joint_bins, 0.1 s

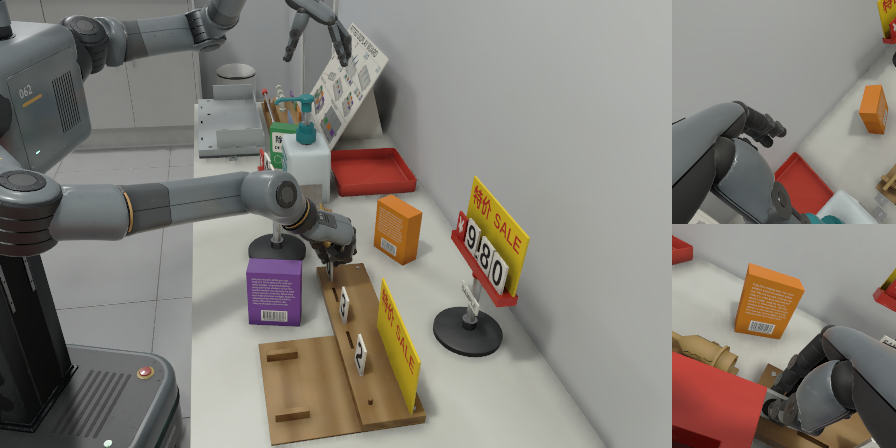R joints 67 56 -76 95 64 -38 50, 679 -89 864, -3 25 -97, 95 31 5, 0, tips 17 37 124, 24 53 125, 6 54 124, -13 40 66. L joints 66 63 -30 110 64 -101 53, 601 215 1150, 0 0 -100, -100 -7 0, 96, tips 17 13 122, 29 -106 123, 6 -107 125, -18 -107 121. Torso joints 585. Camera 764 -964 1483, -8 85 -53, 99 11 4

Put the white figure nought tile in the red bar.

131 130 130 130 132 124 127 0 128 128 128 128 128 128 128 128 128 128 128 128 128 128 128 128 128 128 128 255 128 128 128 128 128 128 128 128 128 128 128 128 128
